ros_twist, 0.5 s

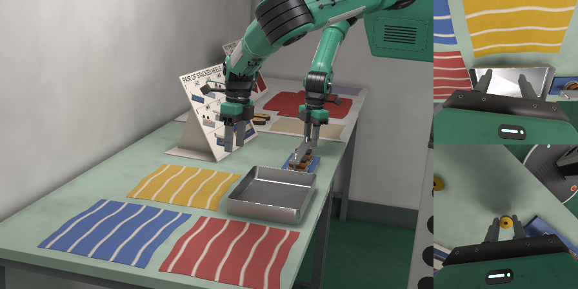R 346 -228 45, 0 0 -100, -81 59 0, 29. L 421 334 150, 0 0 -100, -8 -100 0, 61. Base. Camera -164 1933 614, 36 -90 -26, -92 -38 6

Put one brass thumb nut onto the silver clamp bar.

right_twist: {linear: {x: -0.003, y: 0.058, z: 0.129}, angular: {x: 0.00, y: 0.00, z: 0.10}}
right_gripper: {position: 0.012}
left_twist: {linear: {x: 0.000, y: 0.000, z: 0.000}, angular: {x: 0.00, y: 0.00, z: 0.00}}
left_gripper: {position: 0.061}
cmd_vel: {linear: {x: 0.000, y: 0.000}, angular: {z: 0.000}}
